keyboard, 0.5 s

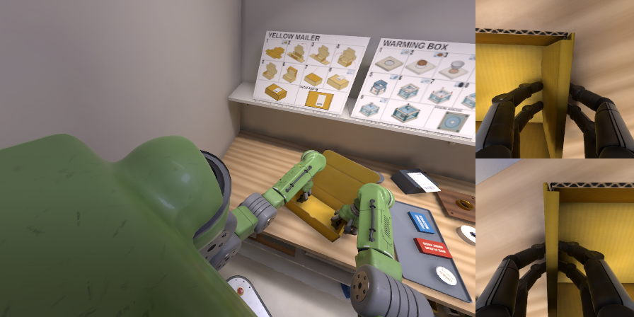R 456 720 270, 0 100 0, -73 0 68, 2, tips 18 -11 145, 18 8 144, -18 6 145, -18 -12 146. L 296 714 426, -1 100 0, -72 0 70, 31, tips 18 22 147, 18 -26 147, -18 -26 147, -18 16 147. Base. Head 54 46. Camera 739, 0 72 69, 100 0 0

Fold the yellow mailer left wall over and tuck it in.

R> x2 L> a2 f1 w1 x31 thumb 0 -23 -11 index 0 30 -13 middle 0 29 -14 ring 0 -29 -17
